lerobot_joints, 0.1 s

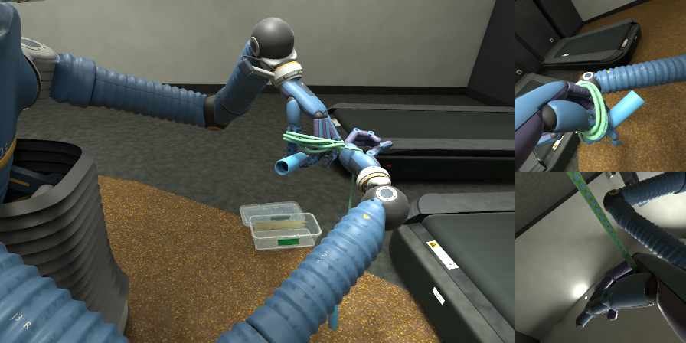R joints 80 22 -43 82 -39 47 10, 955 58 698, 65 73 22, -76 64 12, 10, tips 15 5 143, 19 32 126, 5 28 113, -9 24 107. L joints 96 22 -49 111 63 -92 42, 734 -58 710, -15 -15 -98, -82 57 4, 24, tips 17 -28 145, 26 -67 142, 7 -67 142, -10 -104 138. Torso joints 23. Camera 586 -652 1001, 11 87 -47, 99 -11 4
{"right_j1.pos": 79.7, "right_j2.pos": 22.3, "right_j3.pos": -43.2, "right_j4.pos": 82.3, "right_j5.pos": -39.1, "right_j6.pos": 47.1, "right_j7.pos": 9.7, "right_grip.pos": 9, "right_thumb_x.pos": 15.2, "right_thumb_y.pos": 4.6, "right_thumb_z.pos": 143.4, "right_index_x.pos": 18.9, "right_index_y.pos": 32.5, "right_index_z.pos": 126.2, "right_middle_x.pos": 4.6, "right_middle_y.pos": 27.6, "right_middle_z.pos": 112.9, "right_ring_x.pos": -8.5, "right_ring_y.pos": 24.2, "right_ring_z.pos": 106.6, "left_j1.pos": 95.8, "left_j2.pos": 22.2, "left_j3.pos": -49.3, "left_j4.pos": 111.4, "left_j5.pos": 63.0, "left_j6.pos": -92.3, "left_j7.pos": 42.0, "left_grip.pos": 20, "left_thumb_x.pos": 17.1, "left_thumb_y.pos": -28.1, "left_thumb_z.pos": 145.2, "left_index_x.pos": 26.3, "left_index_y.pos": -66.7, "left_index_z.pos": 141.7, "left_middle_x.pos": 6.9, "left_middle_y.pos": -66.8, "left_middle_z.pos": 142.2, "left_ring_x.pos": -9.6, "left_ring_y.pos": -103.5, "left_ring_z.pos": 138.1, "t1.pos": 22.9}

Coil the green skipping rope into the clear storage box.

{"right_j1.pos": 79.0, "right_j2.pos": 23.5, "right_j3.pos": -42.1, "right_j4.pos": 81.3, "right_j5.pos": -38.0, "right_j6.pos": 49.5, "right_j7.pos": 8.8, "right_grip.pos": 8, "right_thumb_x.pos": 14.9, "right_thumb_y.pos": 4.4, "right_thumb_z.pos": 143.1, "right_index_x.pos": 18.9, "right_index_y.pos": 32.9, "right_index_z.pos": 126.2, "right_middle_x.pos": 3.7, "right_middle_y.pos": 26.4, "right_middle_z.pos": 112.2, "right_ring_x.pos": -8.5, "right_ring_y.pos": 24.2, "right_ring_z.pos": 106.5, "left_j1.pos": 93.7, "left_j2.pos": 26.8, "left_j3.pos": -51.9, "left_j4.pos": 115.9, "left_j5.pos": 58.0, "left_j6.pos": -91.6, "left_j7.pos": 38.6, "left_grip.pos": 8, "left_thumb_x.pos": 20.7, "left_thumb_y.pos": -55.3, "left_thumb_z.pos": 142.1, "left_index_x.pos": 23.2, "left_index_y.pos": -51.3, "left_index_z.pos": 136.4, "left_middle_x.pos": 6.0, "left_middle_y.pos": -53.2, "left_middle_z.pos": 137.6, "left_ring_x.pos": -10.5, "left_ring_y.pos": -105.7, "left_ring_z.pos": 137.6, "t1.pos": 22.7}
